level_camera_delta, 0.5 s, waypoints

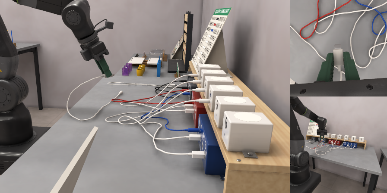R -135 208 992, 38 89 25, 54 0 -84, 17. Base. Camera 362, 0 28 96, 100 -1 0

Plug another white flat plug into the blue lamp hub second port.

R583521323498545500493 B500500500
